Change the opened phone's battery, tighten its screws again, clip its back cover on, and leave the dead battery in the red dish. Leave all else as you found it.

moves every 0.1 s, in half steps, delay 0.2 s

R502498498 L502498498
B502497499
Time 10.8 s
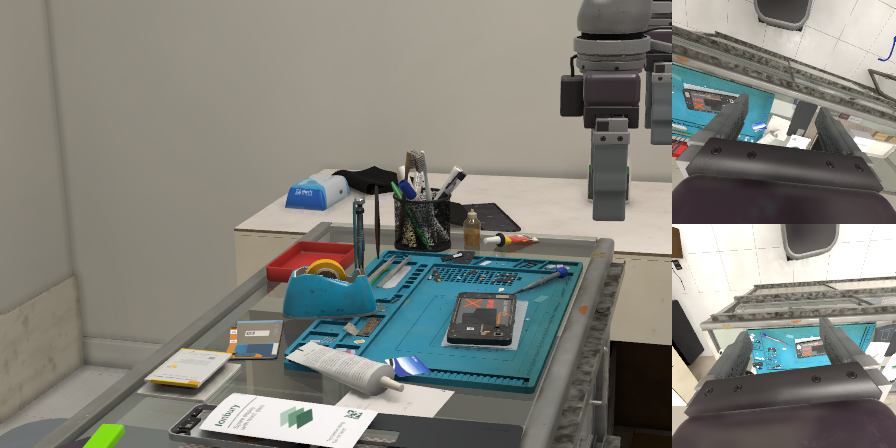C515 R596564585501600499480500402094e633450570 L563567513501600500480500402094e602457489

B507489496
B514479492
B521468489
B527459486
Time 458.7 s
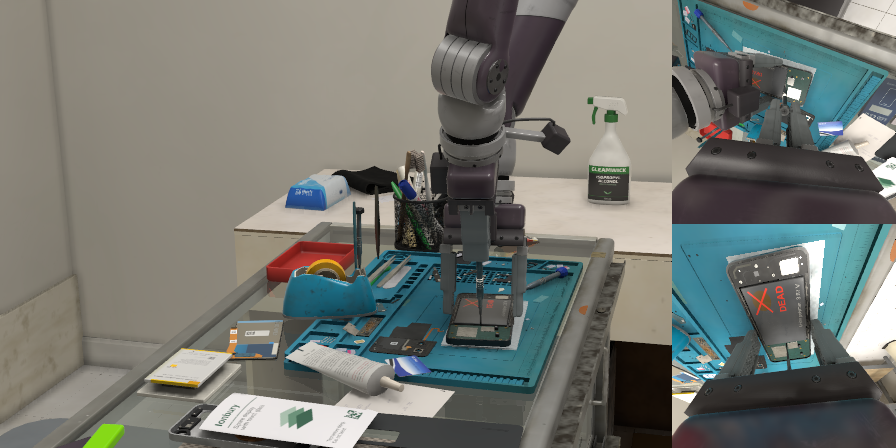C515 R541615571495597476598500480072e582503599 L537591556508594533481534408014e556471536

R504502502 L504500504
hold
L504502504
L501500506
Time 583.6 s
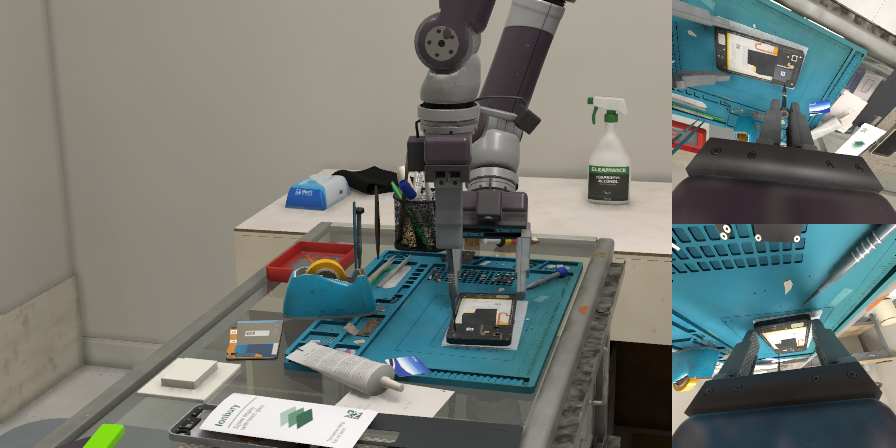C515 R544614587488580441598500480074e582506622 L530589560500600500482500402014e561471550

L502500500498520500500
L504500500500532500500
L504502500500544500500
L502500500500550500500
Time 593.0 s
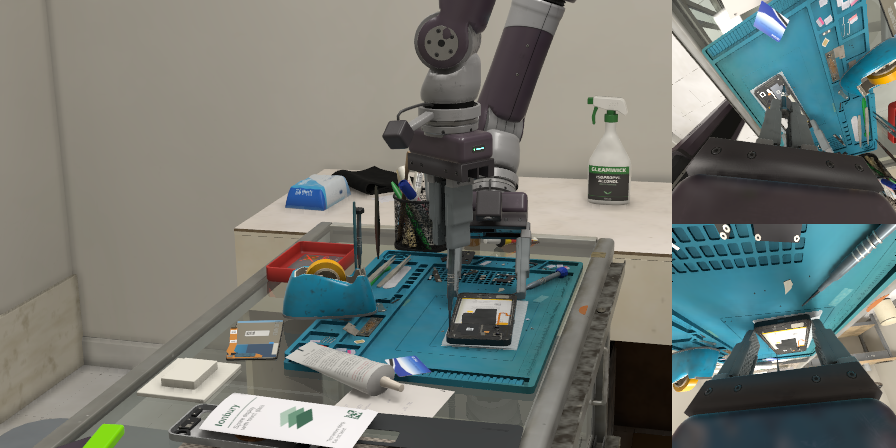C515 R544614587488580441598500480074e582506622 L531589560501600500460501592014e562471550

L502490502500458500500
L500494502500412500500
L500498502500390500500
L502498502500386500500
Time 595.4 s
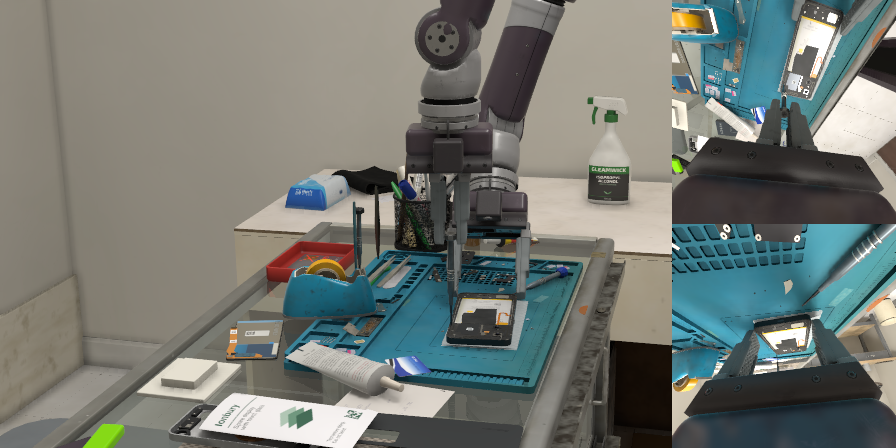C515 R544614587488580441598500480074e582506622 L530588560501600500600499506014e562470550

L504498502500384500500
L504498502500392500500
L504500502498432500500
L502500502498474500500
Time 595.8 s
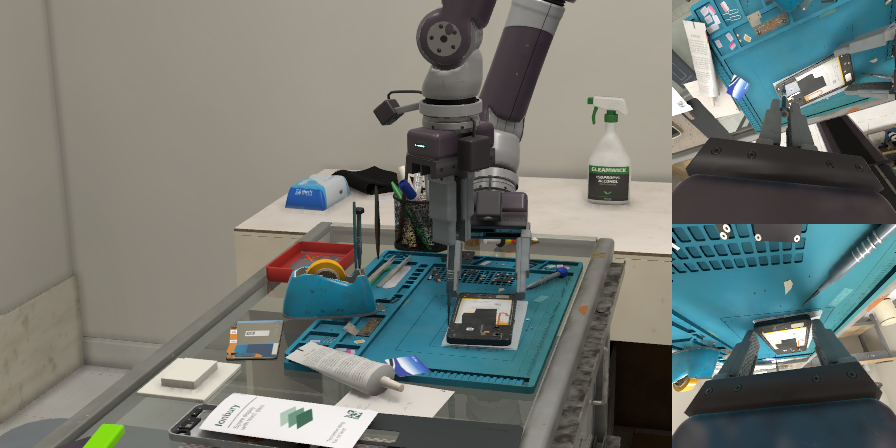C515 R544614587488580441598500480074e582506622 L531588560501600500564499577014e563470550

hold
hold
hold
L506500499
L506502497
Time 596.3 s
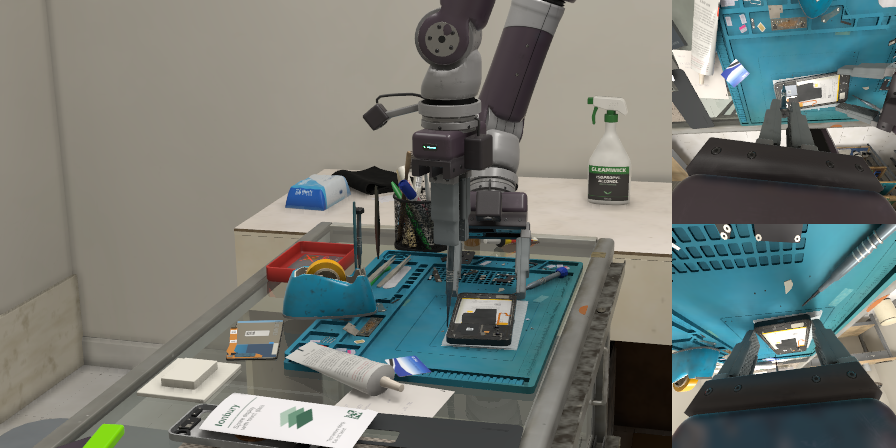C515 R544614587488580441598500480074e582506622 L530588560501600499554500584014e562470550

L506504497500498500500
L504504498
hold
hold
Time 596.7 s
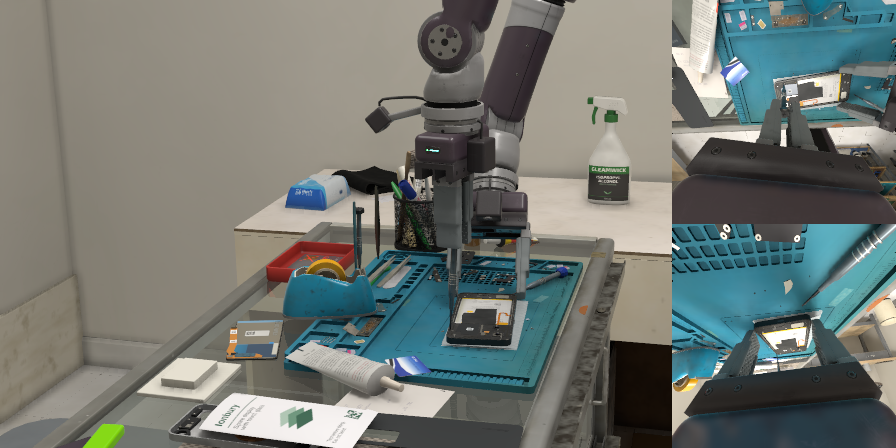C515 R544614587488580441598500480074e582506622 L531589559501600499554500584014e562470550

L502496502
L502494500
L504494500
hold
L504498500
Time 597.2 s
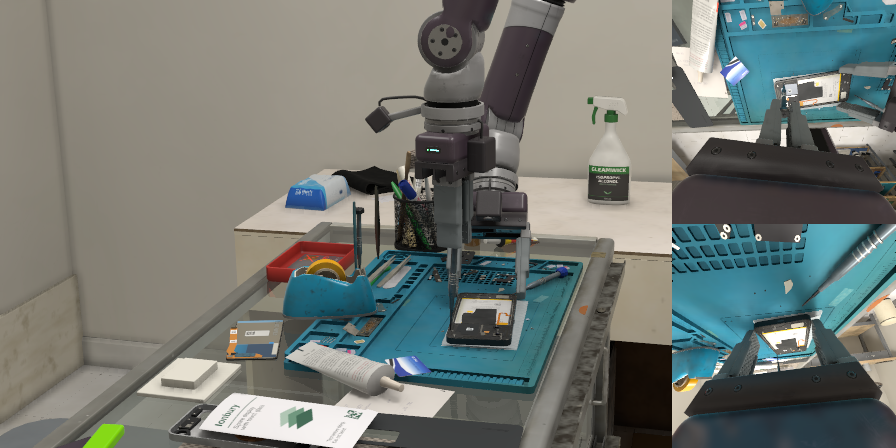C515 R544614587488580441598500480074e582506622 L531589559501600499554500584014e562470550

L504500500
L504502500
hold
L502500500
L502500500
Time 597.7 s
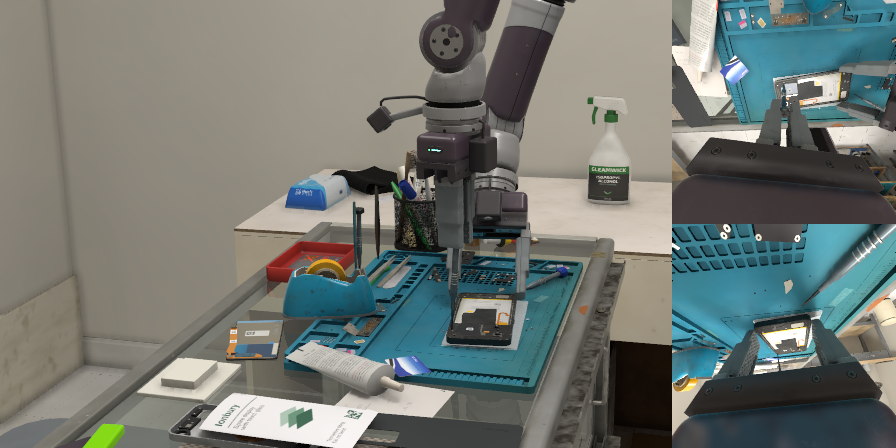C515 R544614587488580441598500480074e582506622 L532589559501600499554500584014e562470550

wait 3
L502500500500508502500
L500500498500544502500
L500502496500582500500
L498502496500602498500
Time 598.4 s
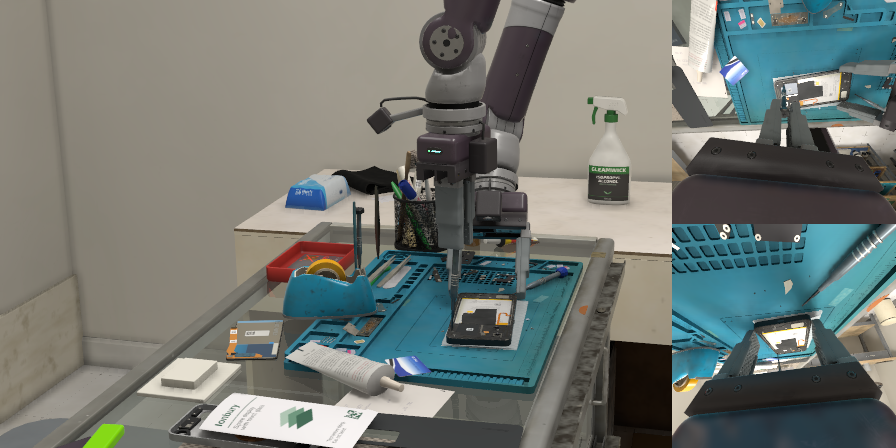C515 R544614587488580441598500480074e582506622 L532589559500600499558500581014e562470550

L498500498500606500500
L498500498500606500500
L498500500500606500500
L496500500500606498500
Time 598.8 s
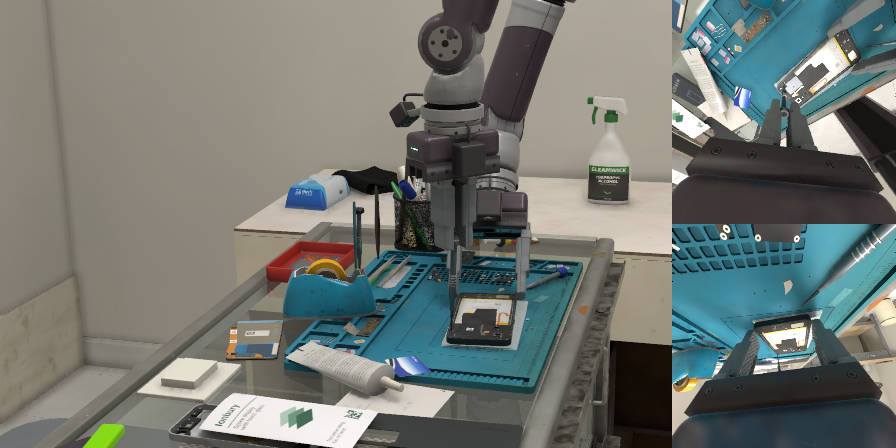C515 R544614587488580441598500480074e582506622 L531589559500600499597500522014e562470549

L496500502500606498500
L498500502500606500500
L500500504500606500500
L500500504500606500500
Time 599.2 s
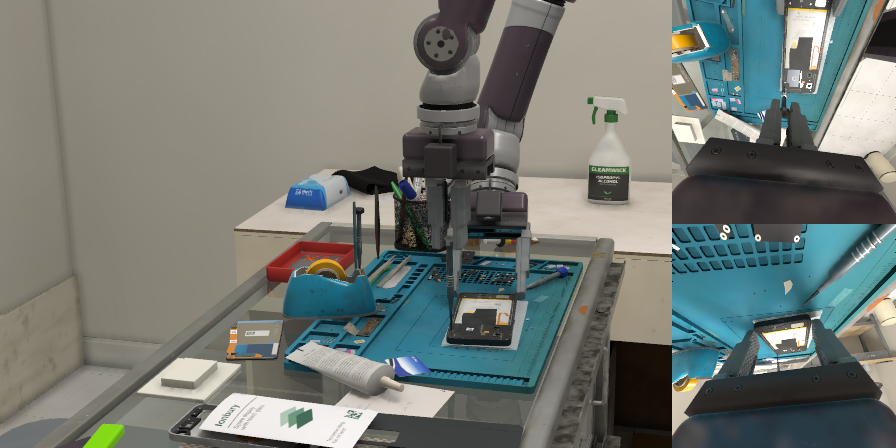C515 R544614587488580441598500480074e582506622 L529589559501600500585499448014e561471549

L500500504500606500500
L502500504500608500500
L502500504500606500500
L504500504500606500500
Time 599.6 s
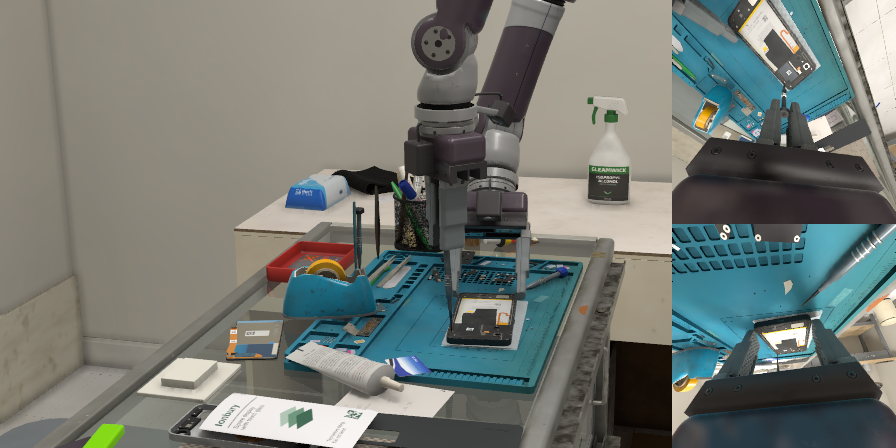C515 R544614587488580441598500480074e582506622 L529589560500600500524500403014e561471550

L504500504500606500500
L506500503500606500500
L506500503500606498500
L506500503498608500500
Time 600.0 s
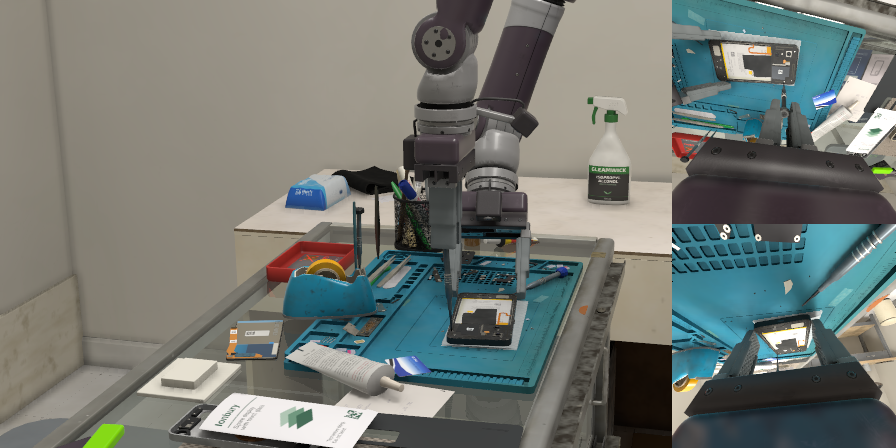C515 R544614587488580441598500480074e582506622 L529589560500600500450500413014e561471550

L506500503498606500500
L506500503500606500500
L506500501500606500500
L506500501500606500500
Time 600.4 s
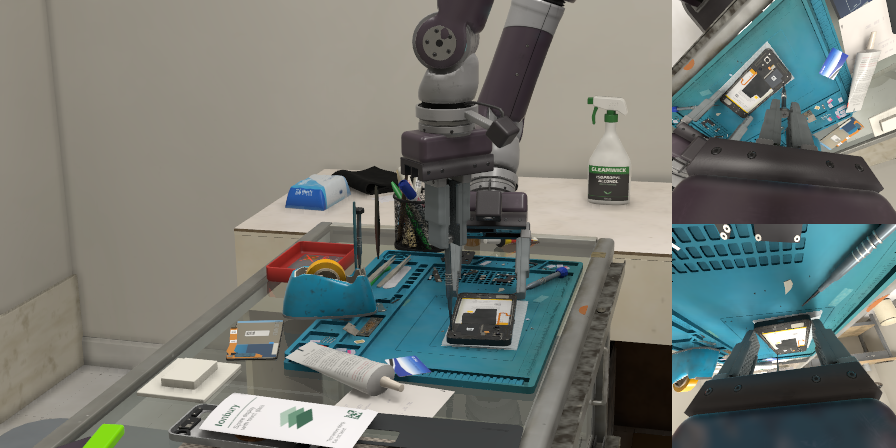C515 R544614587488580441598500480074e582506622 L530589561501600500404500473014e561471551

L506500501500608500500
L506500499500608500500
L504500498500600500500
L504496500500562500500
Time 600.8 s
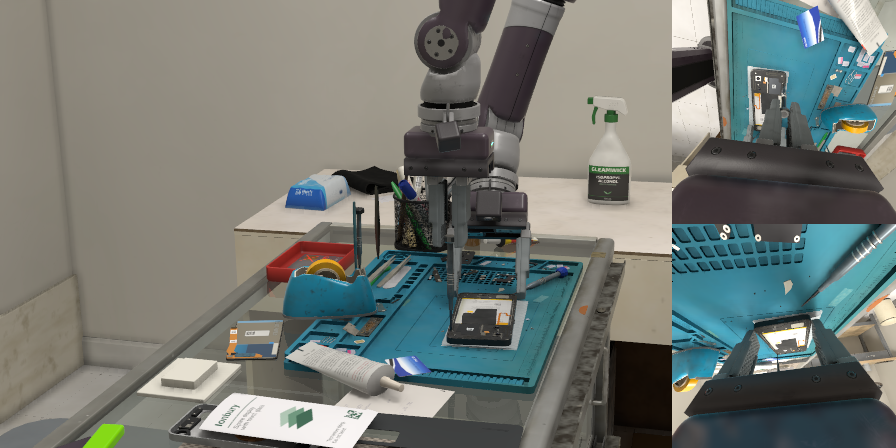C515 R544614587488580441598500480074e582506622 L530589561501600500412501548014e562471551

L502490500500516500500
L500490500500462500500
L500494502500418500500
L500498502500398500500
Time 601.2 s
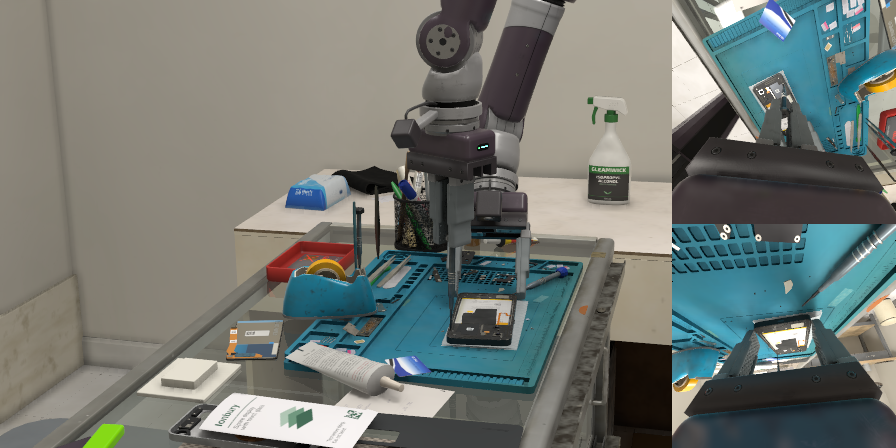C515 R544614588488580441598500480074e582506622 L531588561501600500432501574014e562470550

L500498502500396500500
L500498500500394500500
L500498500500394500500
L500500498498394500500
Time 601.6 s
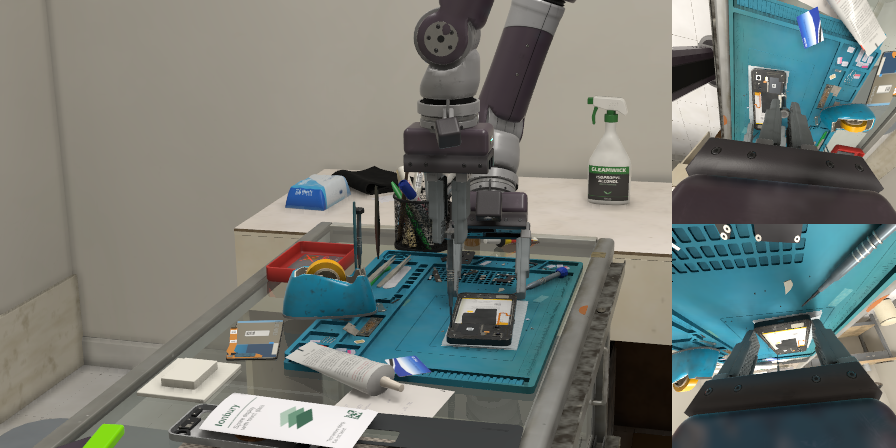C515 R544614588488580441598500480074e582506622 L530588561501600500401501510014e562470550

L500498498498394500500
L500498498500394502500
L500498498500394502500
L502498498500392500500
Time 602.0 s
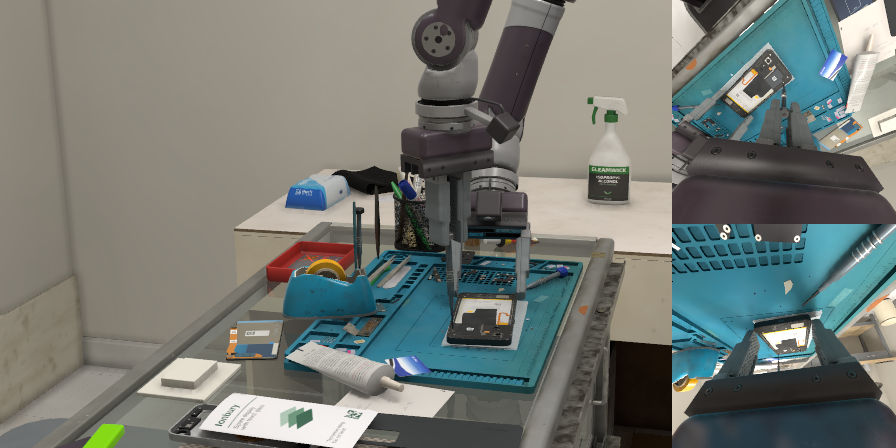C515 R544614587488580441598500480074e582506622 L529588560501600500421500438014e562470550

L502498498500394500500
L502498498500394500500
L502498498500394500500
L504498498500392500500
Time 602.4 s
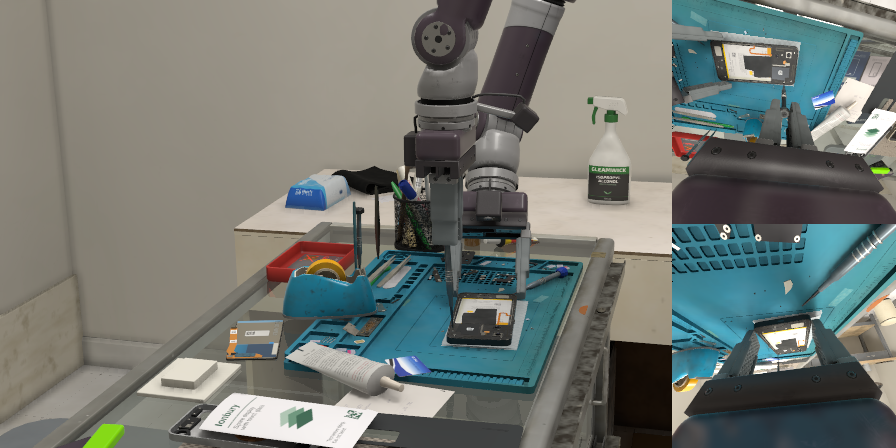C515 R544614587488580441598500480074e582506622 L529588560501600500487500401014e562470550

L504498496500392502500
L504498496500394502500
L506498499500394500500
L506498501500394500500
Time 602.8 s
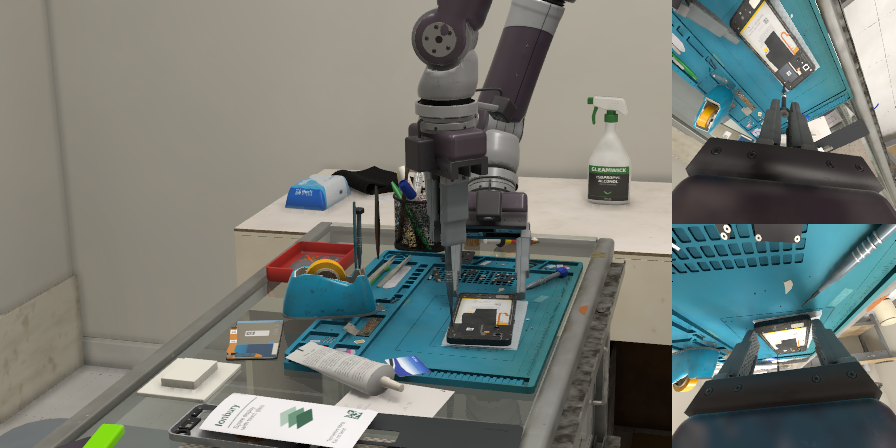C515 R544614587488580441598500480074e582506622 L529588559500600500560500420014e562470549

L506498501500392500500
L504498500500394500500
L504498500500394500500
L506498501500392502500
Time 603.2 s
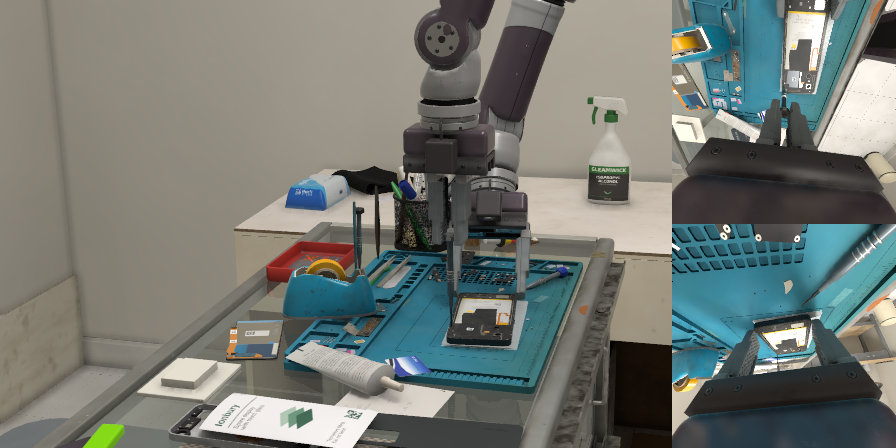C515 R544614587488580441598500480074e582506622 L530588559501600500599499484014e562470549

L506498503498392502500
L504498504500394500500
L504498504500400500500
L504500502500438500500
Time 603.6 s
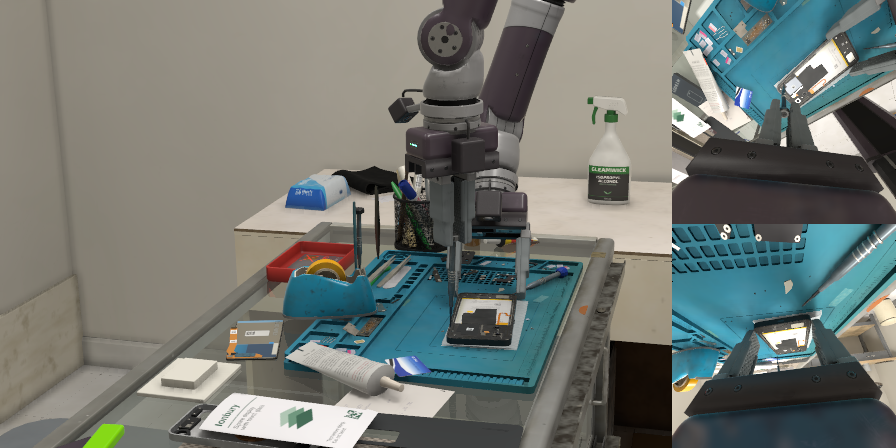C515 R544614587488580441598500480074e582506622 L531588559501600500581500558014e562470550

L502500500500476500500
L502500500
hold
hold
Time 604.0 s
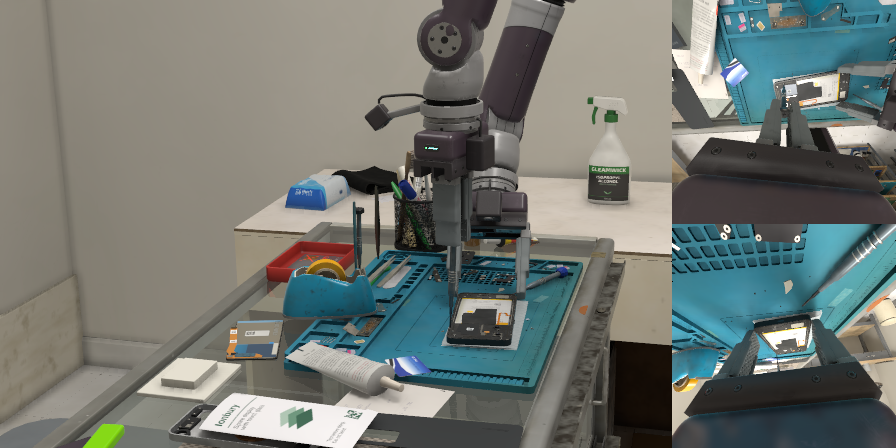C515 R544614587488580441598500480074e582506622 L531588560501600500554499584014e562470550

L506500499
L508502497
L508504497
L504504498
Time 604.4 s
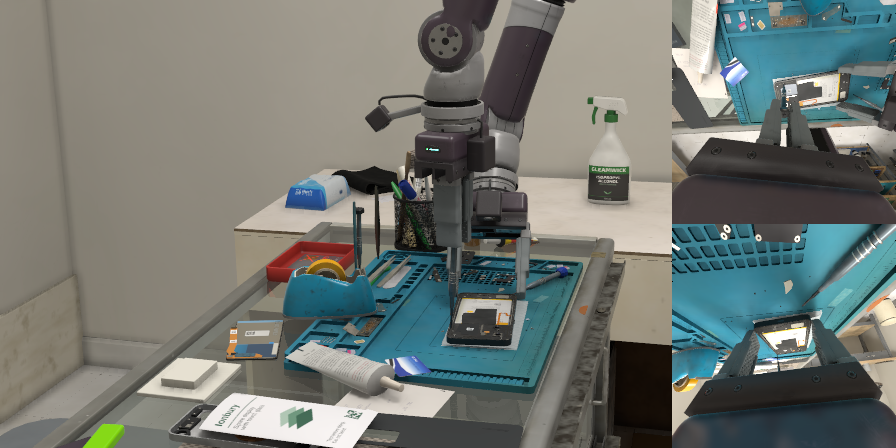C515 R544614587488580441598500480074e582506622 L531589559501600500554499584014e562470550

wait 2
L502498500
L504494500
hold
L504496498
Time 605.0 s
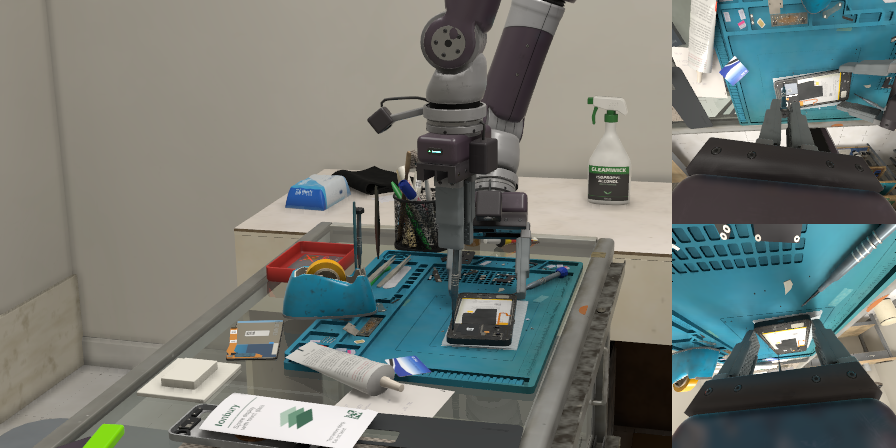C515 R544614587488580441598500480074e582506622 L532589559501600500554499584014e562470550

hold
L504500500
L502502500
L502502500
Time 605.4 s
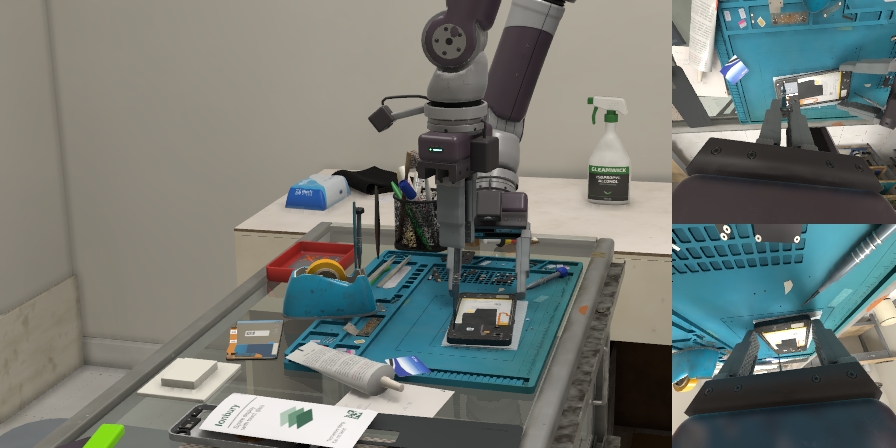C515 R544614588488580441598500480074e582506622 L532589559501600500554499584014e563470549

hold
hold
L504498500
L502494500
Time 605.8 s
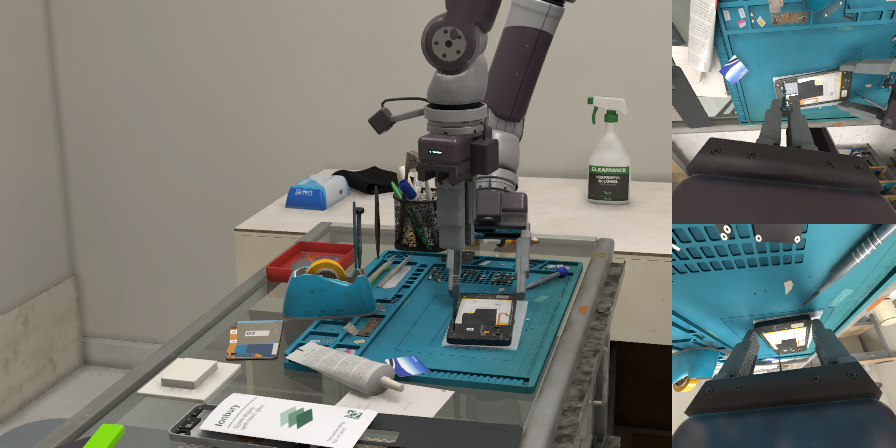C515 R544614587488580441598500480074e582506622 L532589559501600500554499584014e562470550

hold
L500496502
hold
L502500500
